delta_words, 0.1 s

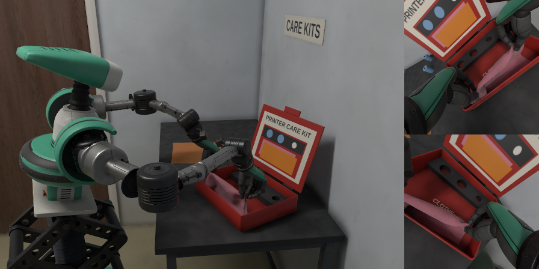R 147 622 996, -17 98 -7, 80 18 58, 0, tips 20 38 125, 20 52 121, 5 45 116, -11 42 110, -23 44 102. L 24 599 1128, -13 99 -10, -91 -16 -39, 0, tips 18 -38 125, 20 -52 121, 5 -44 115, -11 -42 111, -22 -45 101. Base. Camera 716, 0 37 93, 100 0 0

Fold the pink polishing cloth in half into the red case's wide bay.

R right 8 down 4 away 5 tipleft 1t501513496i501490495m500498498r500501500l500500500 L right 11 down 3 away 8 tipnear 1t501487495i500511494m500501499r500500500l500500500
